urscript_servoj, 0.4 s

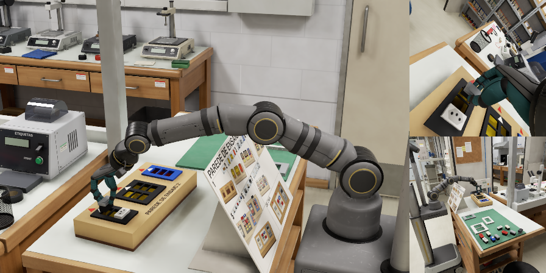R joints -15 55 0 50 -17 42 29, 688 146 97, -1 0 -100, 100 -8 -1, 19, tips 12 23 104, 17 54 105, 3 55 105. Torso joints 586. Base. Camera 27 1261 793, 30 -88 -38, -95 -32 0
servoj([-0.2649, 0.9515, -0.0040, 0.8727, -0.2981, 0.7306, 0.5020])
rq_move(195)
set_thumb([0.012, 0.023, 0.104])
set_index([0.017, 0.054, 0.105])
set_middle([0.003, 0.055, 0.105])
set_torso([0.586])
set_base([0.000, 0.000, 0.0000])

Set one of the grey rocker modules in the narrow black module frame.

servoj([-0.2782, 0.9417, -0.0253, 0.9019, -0.3069, 0.7064, 0.5418])
rq_move(243)
set_thumb([0.013, 0.033, 0.102])
set_index([0.017, 0.047, 0.103])
set_middle([0.003, 0.052, 0.104])
set_base([0.000, 0.000, 0.0001])
